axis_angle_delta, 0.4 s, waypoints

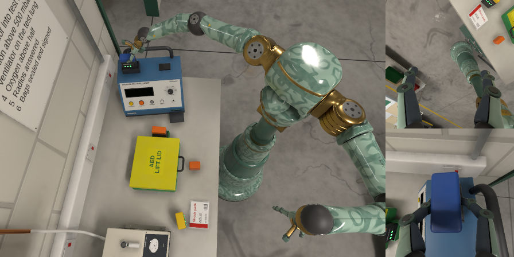R 304 -674 301, 50 -36 -79, -59 -81 0, 28, tips 0 -24 96, 0 16 95. L 349 271 494, 0 0 -100, 0 -100 0, 83, tips 0 50 96, 0 -49 97. Camera 575 101 1245, -26 -29 -92, -75 66 1

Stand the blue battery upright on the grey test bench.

right position: -0.2 0.0 6.2; gripper: 1.4; thumb: 0.0 3.3 -1.7; index: 0.0 -3.9 -3.2
left position: 0.0 0.0 0.0; rotation: -0.69 -0.72 0.11 0.1
